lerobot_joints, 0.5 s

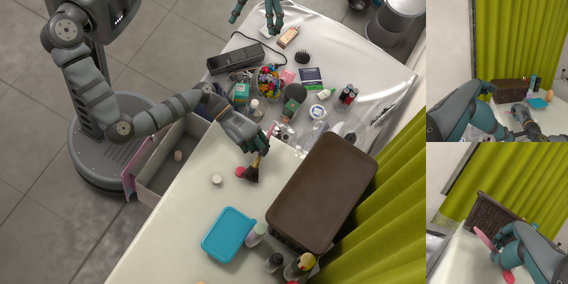R joints 62 25 -85 91 -14 -78 100, 612 -80 1043, 65 -8 -76, 73 -24 65, 9, tips 14 34 124, 24 58 125, 6 58 125, -10 43 56, -22 42 51. L joints 48 49 -11 129 68 -73 64, 444 101 1284, 24 -71 -66, -94 -2 -33, 96, tips 15 12 123, 21 -106 124, 4 -106 125, -13 -107 122, -28 -104 102. Torso joints 837. Camera 707 -699 2468, -14 36 -92, 85 51 7
{"right_j1.pos": 62.0, "right_j2.pos": 24.6, "right_j3.pos": -85.1, "right_j4.pos": 90.8, "right_j5.pos": -14.3, "right_j6.pos": -77.9, "right_j7.pos": 99.6, "right_grip.pos": 9, "right_thumb_x.pos": 14.1, "right_thumb_y.pos": 34.0, "right_thumb_z.pos": 124.0, "right_index_x.pos": 24.2, "right_index_y.pos": 57.8, "right_index_z.pos": 124.8, "right_middle_x.pos": 6.0, "right_middle_y.pos": 57.8, "right_middle_z.pos": 125.3, "right_ring_x.pos": -10.5, "right_ring_y.pos": 43.0, "right_ring_z.pos": 56.2, "right_little_x.pos": -22.2, "right_little_y.pos": 42.1, "right_little_z.pos": 50.9, "left_j1.pos": 48.3, "left_j2.pos": 48.9, "left_j3.pos": -11.5, "left_j4.pos": 129.5, "left_j5.pos": 67.9, "left_j6.pos": -73.0, "left_j7.pos": 63.9, "left_grip.pos": 100, "left_thumb_x.pos": 15.0, "left_thumb_y.pos": 12.0, "left_thumb_z.pos": 123.1, "left_index_x.pos": 21.1, "left_index_y.pos": -105.6, "left_index_z.pos": 124.2, "left_middle_x.pos": 4.0, "left_middle_y.pos": -106.2, "left_middle_z.pos": 125.3, "left_ring_x.pos": -12.6, "left_ring_y.pos": -106.9, "left_ring_z.pos": 121.5, "left_little_x.pos": -28.1, "left_little_y.pos": -104.4, "left_little_z.pos": 102.2, "t1.pos": 837.3}

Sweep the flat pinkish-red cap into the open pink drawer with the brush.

{"right_j1.pos": 59.2, "right_j2.pos": 29.0, "right_j3.pos": -87.7, "right_j4.pos": 106.4, "right_j5.pos": -17.2, "right_j6.pos": -89.4, "right_j7.pos": 100.0, "right_grip.pos": 0, "right_thumb_x.pos": 15.1, "right_thumb_y.pos": 47.0, "right_thumb_z.pos": 120.0, "right_index_x.pos": 23.2, "right_index_y.pos": 51.8, "right_index_z.pos": 122.8, "right_middle_x.pos": 6.0, "right_middle_y.pos": 50.8, "right_middle_z.pos": 122.3, "right_ring_x.pos": -10.7, "right_ring_y.pos": 43.2, "right_ring_z.pos": 56.1, "right_little_x.pos": -21.7, "right_little_y.pos": 41.7, "right_little_z.pos": 51.2, "left_j1.pos": 48.3, "left_j2.pos": 48.9, "left_j3.pos": -11.5, "left_j4.pos": 129.4, "left_j5.pos": 67.9, "left_j6.pos": -73.0, "left_j7.pos": 63.9, "left_grip.pos": 100, "left_thumb_x.pos": 15.0, "left_thumb_y.pos": 12.0, "left_thumb_z.pos": 123.1, "left_index_x.pos": 21.1, "left_index_y.pos": -105.6, "left_index_z.pos": 124.2, "left_middle_x.pos": 4.0, "left_middle_y.pos": -106.2, "left_middle_z.pos": 125.3, "left_ring_x.pos": -12.6, "left_ring_y.pos": -106.9, "left_ring_z.pos": 121.5, "left_little_x.pos": -28.2, "left_little_y.pos": -104.4, "left_little_z.pos": 102.2, "t1.pos": 837.2}
